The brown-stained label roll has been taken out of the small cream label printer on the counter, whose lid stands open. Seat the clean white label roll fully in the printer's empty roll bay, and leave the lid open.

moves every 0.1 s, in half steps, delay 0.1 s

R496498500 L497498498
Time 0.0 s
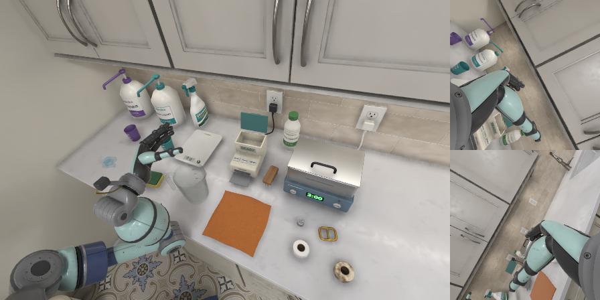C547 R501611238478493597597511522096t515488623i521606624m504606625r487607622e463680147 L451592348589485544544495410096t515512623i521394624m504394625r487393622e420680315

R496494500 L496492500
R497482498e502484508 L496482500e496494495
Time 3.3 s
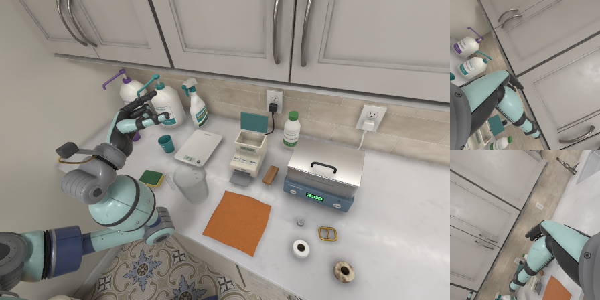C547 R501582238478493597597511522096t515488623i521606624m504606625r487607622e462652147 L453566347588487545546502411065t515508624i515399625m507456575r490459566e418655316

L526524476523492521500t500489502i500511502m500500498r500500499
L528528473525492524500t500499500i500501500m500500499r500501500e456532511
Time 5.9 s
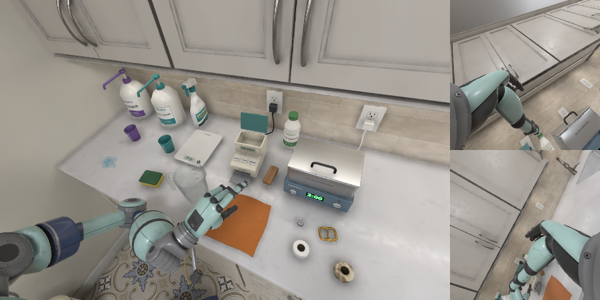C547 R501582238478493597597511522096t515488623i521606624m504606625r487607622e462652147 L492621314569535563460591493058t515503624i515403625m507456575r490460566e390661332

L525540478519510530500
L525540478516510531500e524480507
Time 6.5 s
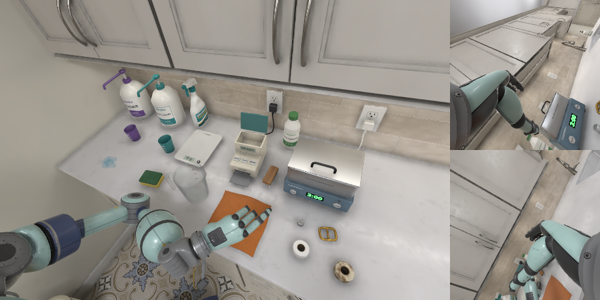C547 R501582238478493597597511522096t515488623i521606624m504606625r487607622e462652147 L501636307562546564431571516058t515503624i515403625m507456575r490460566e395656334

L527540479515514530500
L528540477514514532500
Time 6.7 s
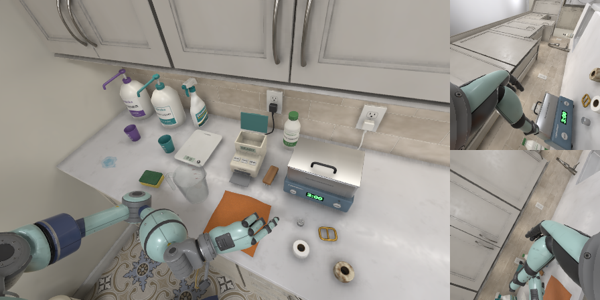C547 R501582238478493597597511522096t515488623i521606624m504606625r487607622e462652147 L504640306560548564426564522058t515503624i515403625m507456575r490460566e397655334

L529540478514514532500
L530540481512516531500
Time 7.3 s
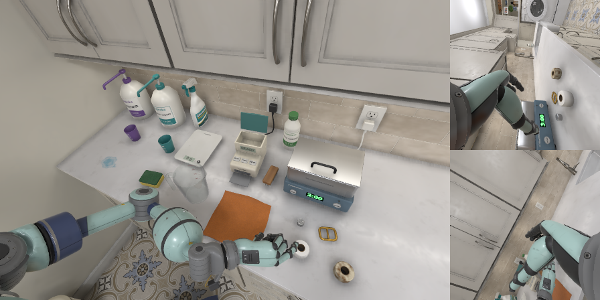C547 R501582238478493597597511522096t515488623i521606624m504606625r487607622e462652147 L515655299550560563414526544058t515503624i515403625m507456575r490460566e409647333

L535536484509520531500
L534534486507518527500
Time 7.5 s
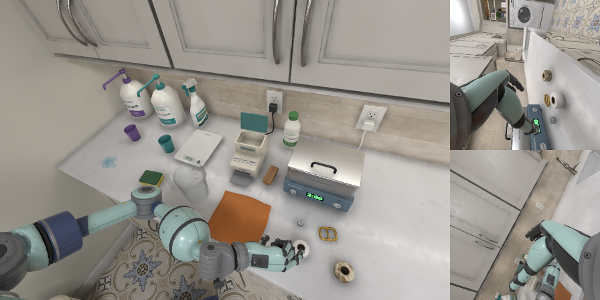C547 R501582238478493597597511522096t515488623i521606624m504606625r487607622e462652147 L520660297548562562415514551058t515503624i515403625m507456575r490460566e413644332

L532530486506514522500
L528524489503510514500
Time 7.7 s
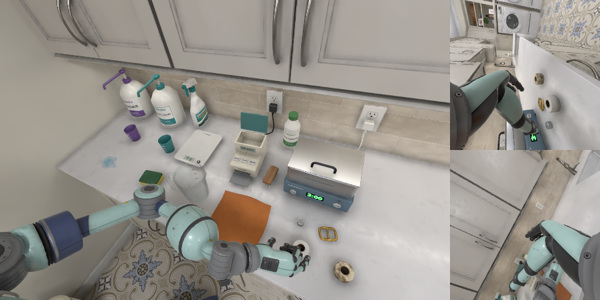C547 R502582238478493597597511522096t515488623i521606624m504606625r487607622e462652147 L523663296546565561417506556058t515503624i515403625m507456575r490460566e415643331

L522518490
L512512496
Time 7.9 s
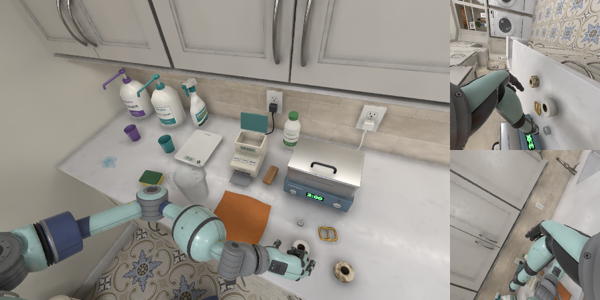C547 R502582238478493597597511522096t515488623i521606624m504606625r487607622e462652147 L527667295544567560419500559058t515503624i515403625m507456575r490460566e419641328

L502504497500500500500
hold
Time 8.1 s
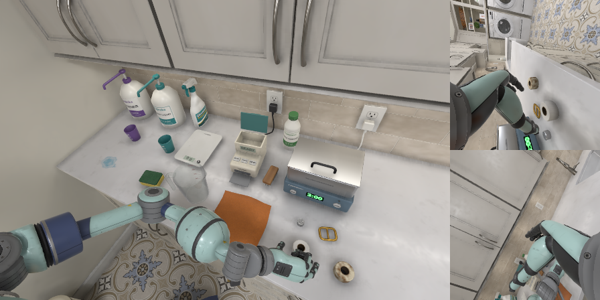C547 R502582238478493597597511522096t515488623i521606624m504606625r487607622e462652147 L528668295544567560419500559058t515503624i515403625m507456575r490460566e419642327

hold
hold
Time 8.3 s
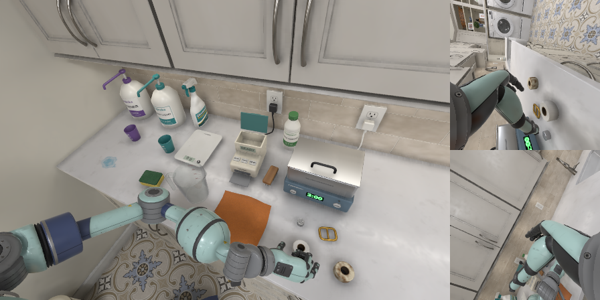C547 R501582238478493597597511522096t515488623i521606624m504606625r487607622e462652147 L528668294544567560419500559058t515503624i515403625m507456575r490460566e419642327

hold
L496498500
L494496499
hold
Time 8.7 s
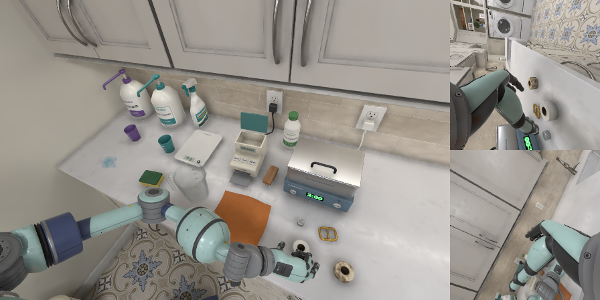C547 R502582238478493597597511522096t515488623i521606624m504606625r487607622e462652147 L528668294544567560419500559058t515503624i515403625m507456575r490460566e419642327

hold
hold
L500504504499500502500t500497501i500504501
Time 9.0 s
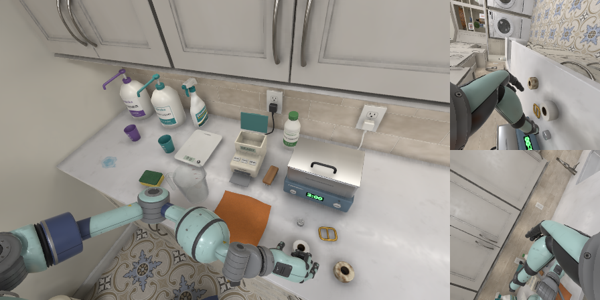C547 R501582238478493597597511522096t515488623i521606624m504606625r487607622e462652147 L528667294544567560419500559058t515503624i515403625m507456575r490460566e419642327

L502510513495500504500t500492501i500509501m500500498r500500499
L506520522491500507500t500498500i500503500m499500500r500500499
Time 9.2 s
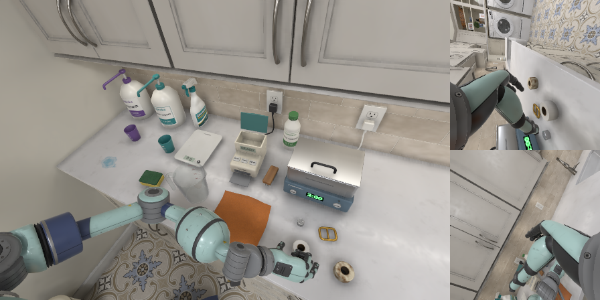C547 R501582238478493597597511522096t515488623i521606624m504606625r487607622e462652147 L528668295543568559419500559055t515501625i515406625m507456575r490460566e419642327

L510530527488500509500t500494500i500506500m500500499r500500499
L511538528488500509500t500502500i500497500m500500501r500500501
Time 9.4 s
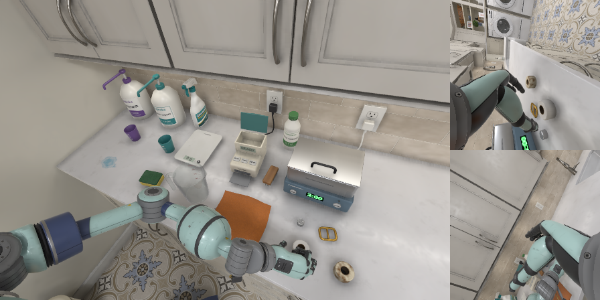C547 R501582238478493597597511522096t515488623i521606624m504606625r487607622e462652147 L529671298541571557419500559050t515498625i515409626m506456574r490460565e419641328

L511538525489500507500t500502500r500500501
L507530516
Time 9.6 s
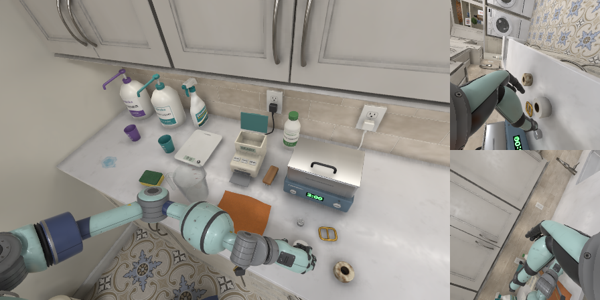C547 R501582238478493597597511522096t515488623i521606624m504606625r487607622e462652147 L531675300539574554419500559048t515496625i515411626m506456574r490460566e419642328

L502518508
L497508501
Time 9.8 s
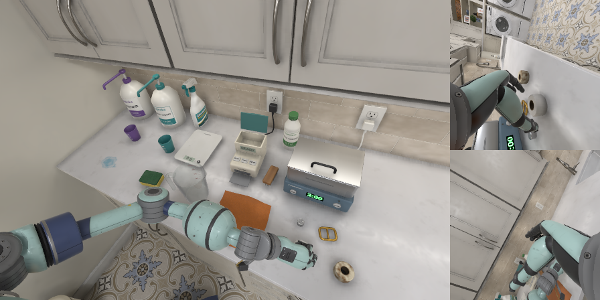C547 R502582238478493597597511522096t515488623i521606624m504606625r487607622e462652147 L532679302538577552419500559052t515499625i515407626m506456574r490460566e418642327

hold
L497498498
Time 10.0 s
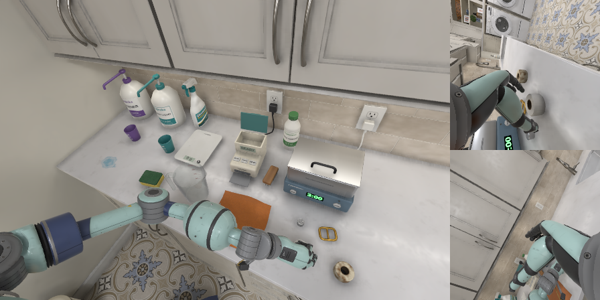C547 R501582238478493597597511522096t515488623i521606624m504606625r487607622e462652147 L532680303538576552419500559052t515499625i515407626m506456574r490460566e418643327

hold
hold
L499506502499502502500t500497500i500504500
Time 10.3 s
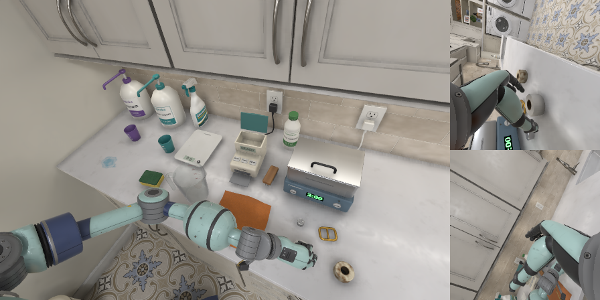C547 R501582238478493597597511522096t515488623i521606624m504606625r487607622e462652147 L532680303538576552419500559052t515499625i515407626m506456574r490460566e418643327

L501514505
L501516505t500497500i500504500
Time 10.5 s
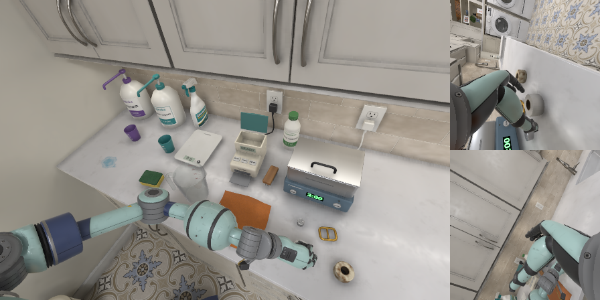C547 R501582238478493597597511522096t515488623i521606624m504606625r487607622e462652147 L533681303538577551420500560050t515498625i515409626m506456574r490460566e418643327

L501514503t500497500i500504500
L499508502t500497500
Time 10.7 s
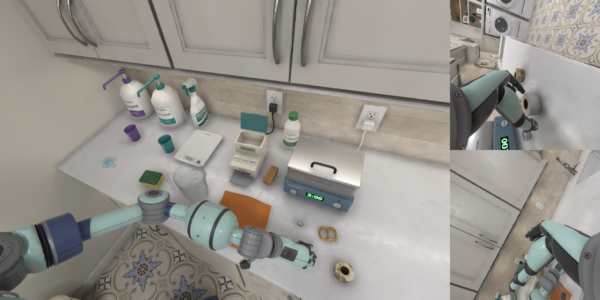C547 R501582238478493597597511522096t515488623i521606624m504606625r487607622e462652147 L533683304538577551420500560046t515496625i515412626m506456574r490460566e419643326

Lt500497500i500504500
Lt500497500i500504500
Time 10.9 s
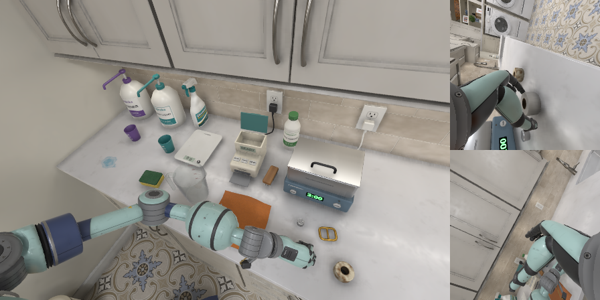C547 R502582238478493597597511522096t515488623i521606624m504606625r487607622e462652147 L533684304538577551420500560044t515494625i515415626m506456574r490460566e419643326

Lt500497500i500504500
Li500504500
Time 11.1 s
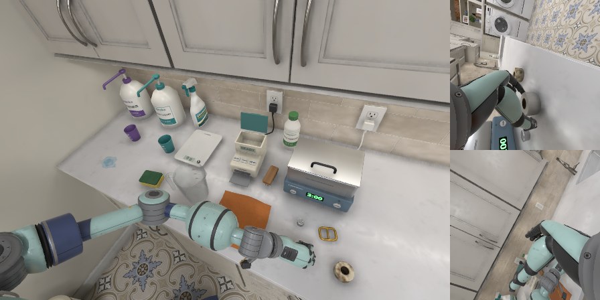C547 R501582238478493597597511522096t515488623i521606624m504606625r487607622e462652147 L533684304538577551420500560041t515493625i516417626m506456574r490460566e419643326

Lt500497500i500504500
Li500505500
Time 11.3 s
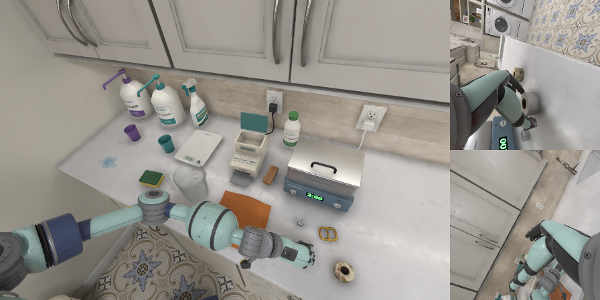C547 R501582238478493597597511522096t515488623i521606624m504606625r487607622e462652147 L533684304538577551420500560038t515491625i516420626m506456574r490460566e419643326

Lt500497500i500505500
Lt500497500i500505500
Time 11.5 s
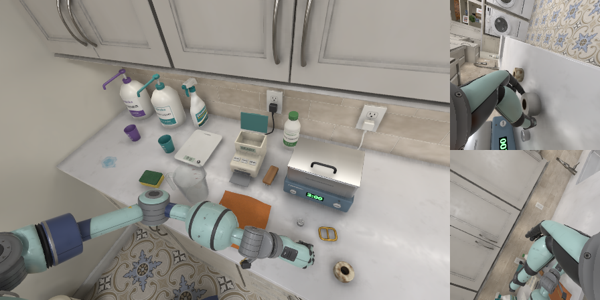C547 R502582238478493597597511522096t515488623i521606624m504606625r487607622e462652147 L533684304538577551420500560035t515489625i516423626m506456574r490460566e419643326

L497496498t500497500i500506500
L496488500t500496500i500506500
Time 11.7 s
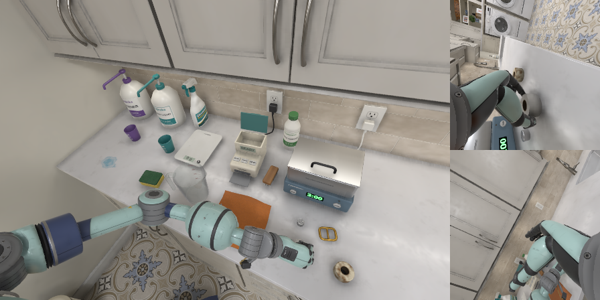C547 R501582238478493597597511522096t515488623i521606624m504606625r487607622e462652147 L533684304538577551420500560033t515488625i515425626m506456574r490460566e419643326

L493474503t500497499i500504499
L492456514504498498500t500491499i500508498m500500498r500500498
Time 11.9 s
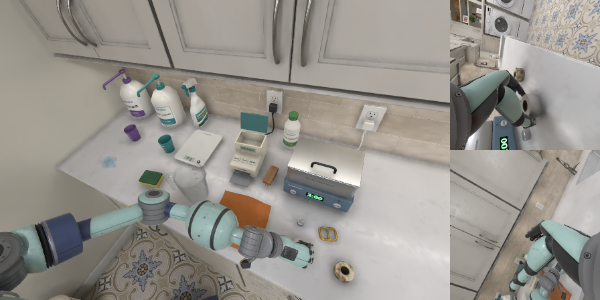C547 R502582238478493597597511522096t515488623i521606624m504606625r487607622e462652147 L533682304538577551420500560032t515488625i515426626m506456574r490460566e419642327

L488442523505496496500t500486498i501513497m500500497r500500497
L481432540508494495500t500485498i501513497m500500497r500500497
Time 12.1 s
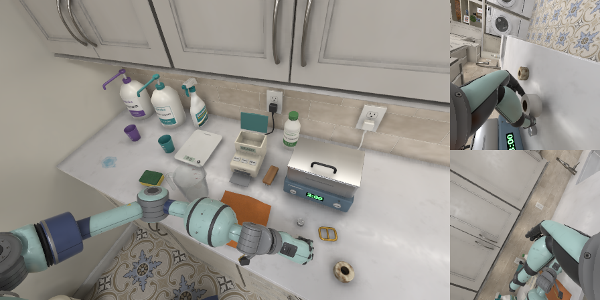C547 R502582238478493597597511522096t515488623i521606624m504606625r487607622e462652147 L533677306538576553419500559031t515488624i515427625m506456573r490460565e418642328

L476428556508494495500t501484498i502515497m500500497r500500497
L472430570509494493500m500500497r500500497e487466534
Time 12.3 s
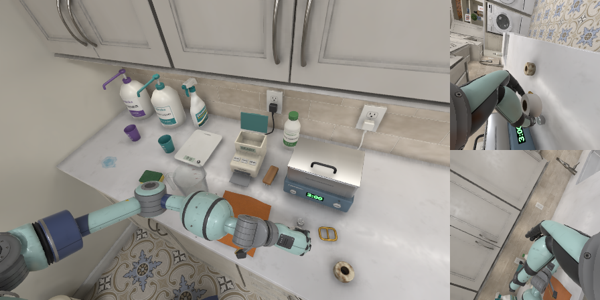C547 R502582238478493597597511522096t515488623i521606624m504606625r487607622e462652147 L530668313539573557418500557030t515487624i515427625m506456571r490460563e415638334

L468440577509492493500m500500497r500500497
L466450584508492495500m500500497r500500497
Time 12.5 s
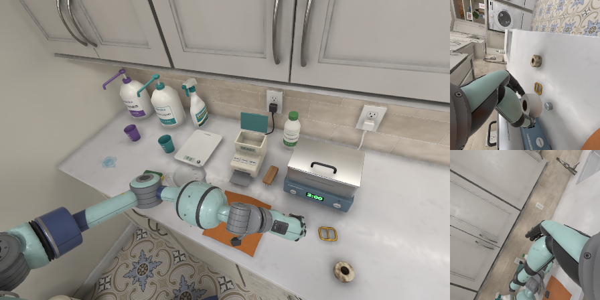C547 R501582238478493597597511522096t515488623i521606624m504606625r487607622e462652147 L528662320539570559416500555030t515487624i515427625m506456569r490460561e414636336

L466456587507492497500
L465462589507492497500m500500497r500499497
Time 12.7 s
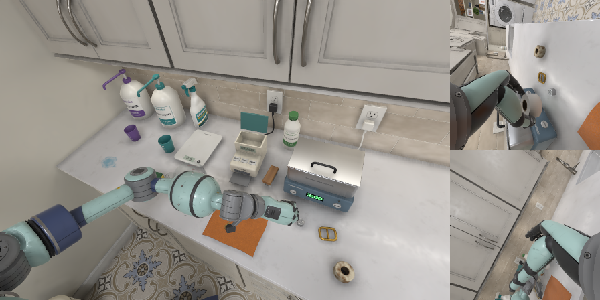C547 R501582238478493597597511522096t515488623i521606624m504606625r487607622e462652147 L524656332538568563414500552030t515487624i515427625m506456567r490460559e407632344

L464468591505492499500
L465472593503494499500m500500497
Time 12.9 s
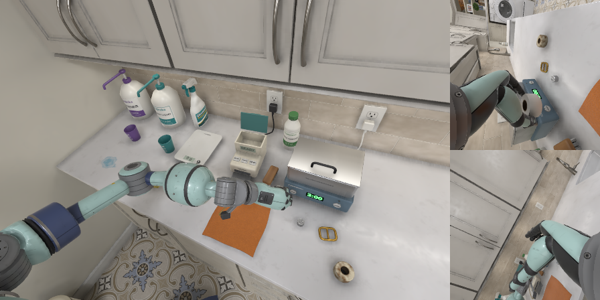C547 R501582238478493597597511522096t515488623i521606624m504606625r487607622e462652147 L520653342537566565413499549030t515487624i515427625m506456565r490459557e402629348

L466474596500494500500r500499499
L465478598499492502500
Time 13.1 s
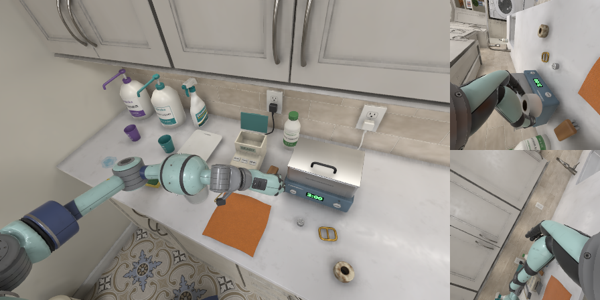C547 R501582238478493597597511522096t515488623i521606624m504606625r487607622e462652147 L516650353535566566412499547030t515487624i515427625m506456564r490458557e397627351

L468482597497492501500m500499499r500499499
L468484597497492501500e492480509
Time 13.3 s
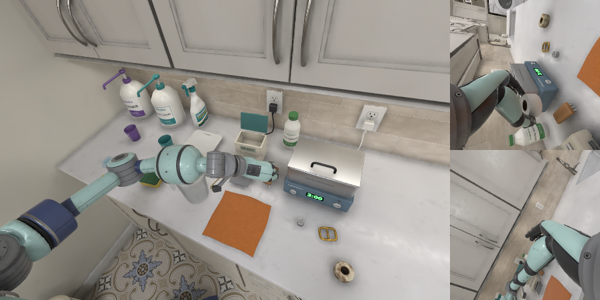C547 R501582238478493597597511522096t515488623i521606624m504606625r487607622e462652147 L513648364533567567411499545030t515487624i515427625m506456563r490458556e393625353

L468488597496492502500e499478506
L469490598493492503500
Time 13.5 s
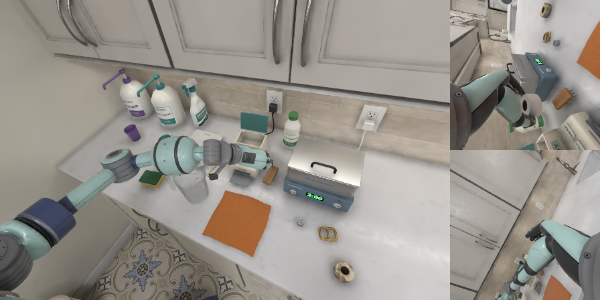C547 R501582238478493597597511522096t515488623i521606624m504606625r487607622e462652147 L510647375530568567409499542031t515487624i515427625m506455563r490457556e390622356

L471494599491492504500
L474498598491494504500
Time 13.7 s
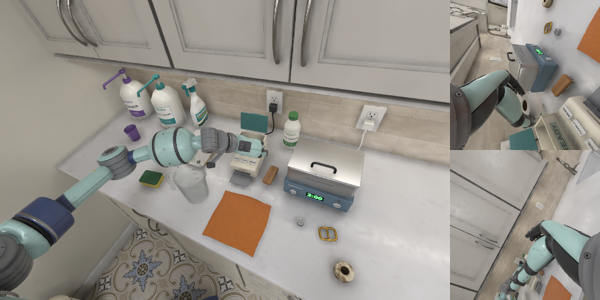C547 R501582238478493597597511522096t515488623i521606624m504606625r487607622e462652147 L507647386527571565408499539031t515487624i515427625m506455563r490457556e389620356

L476502598491494504500
L482504585492494502500
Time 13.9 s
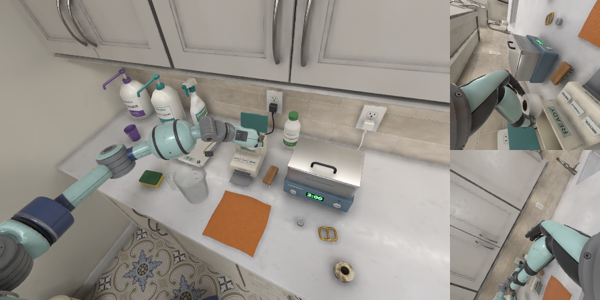C547 R501582238478493597597511522096t515488623i521606624m504606625r487607622e462652147 L505647397525574563407499537031t515487624i515427625m506455563r490457556e390619356

L484506565493494503500
L489506542496496502500
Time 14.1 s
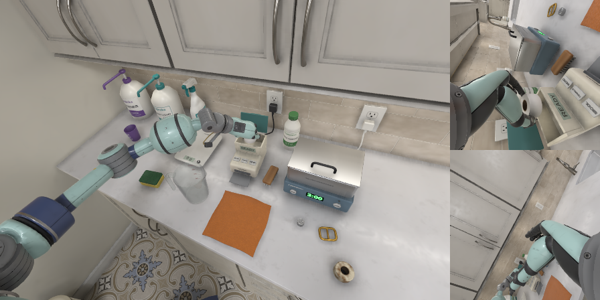C547 R501582238478493597597511522096t515488623i521606624m504606625r487607622e462652147 L504648403524575561407500536031t515487624i515427625m506455563r490457556e391618356

L493502524497496501500
L495500509
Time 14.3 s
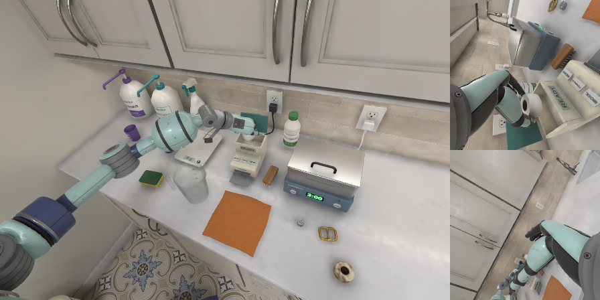C547 R502582238478493597597511522096t515488623i521606624m504606625r487607622e462652147 L503649408522577560406499535031t515487624i515427625m506455563r490457556e394618355

hold
L495496497
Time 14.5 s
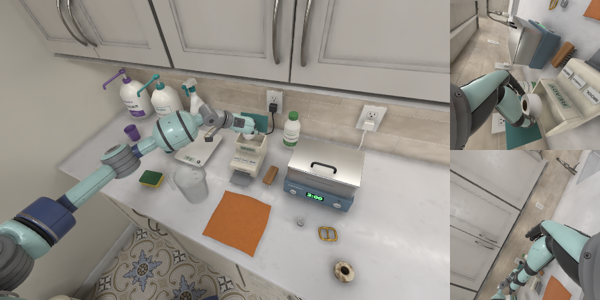C547 R501582238478493597597511522096t515488623i521606624m504606625r487607622e462652147 L503649408521577560406499534031t515487624i515427625m506455563r490457556e395618355

hold
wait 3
L496496495
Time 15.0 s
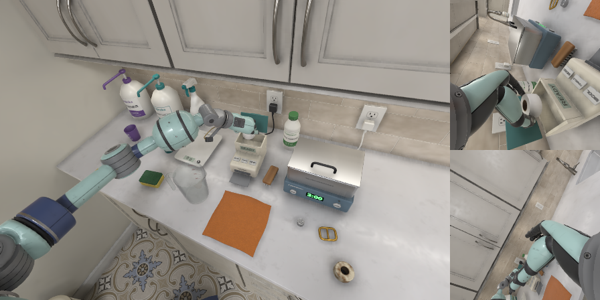C547 R502582238478493597597511522096t515488623i521606624m504606625r487607622e462652147 L503649409521577560406499534031t515487624i515427625m506455563r490457556e395617355

hold
hold
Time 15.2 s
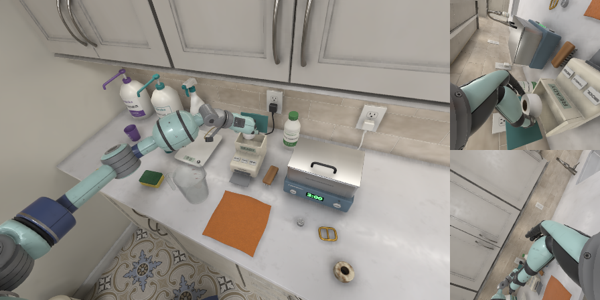C547 R501582238478493597597511522096t515488623i521606624m504606625r487607622e462652147 L503649408521577560406499534031t515487624i515427625m506455563r490457556e395617355

hold
L496500500498500499500
L495506504496502500500
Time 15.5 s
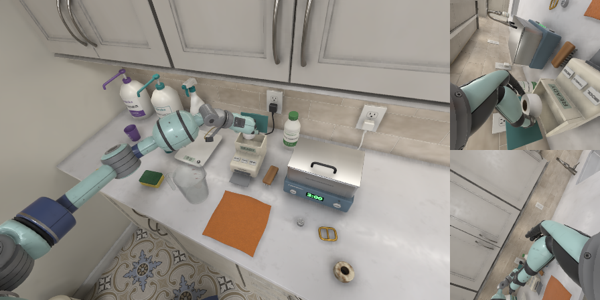C547 R501582238478493597597511522096t515488623i521606624m504606625r487607622e462652147 L503649408521577560406499534031t515487624i515427625m506455563r490457556e395617354

L496514507495502501500
L495524504495500501500
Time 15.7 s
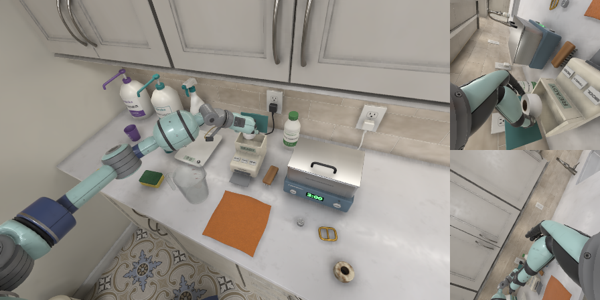C547 R501582238478493597597511522096t515488623i521606624m504606625r487607622e462652147 L504649409522578559406500535031t515487624i515427625m506455563r490457556e396617354

L495534501
L492540498498500499500
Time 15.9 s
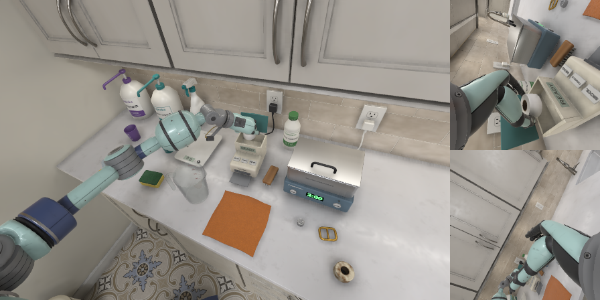C547 R502582238478493597597511522096t515488623i521606624m504606625r487607622e462652147 L504653410521579557406500535031t515487624i515427625m506455563r490457556e399619353

L491542495
L491542495
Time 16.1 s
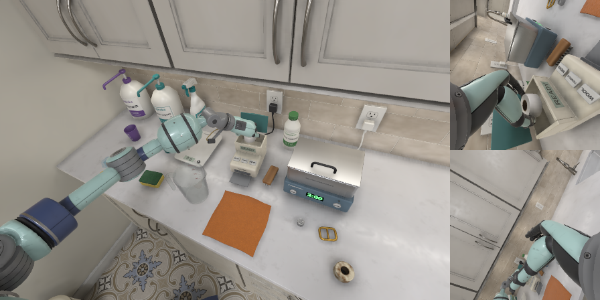C547 R502582238478493597597511522096t515488623i521606624m504606625r487607622e462652147 L504658411522580556406500535031t515487624i515427625m506455563r490457556e399621352

L492536493
L492530493
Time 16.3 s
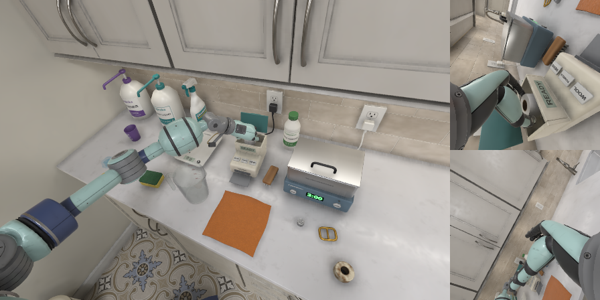C547 R501582238478493597597511522096t515488623i521606624m504606625r487607622e462652147 L504662411522580556406500535031t515487624i515427625m506455563r490457556e399622351

L491520495
L490510494
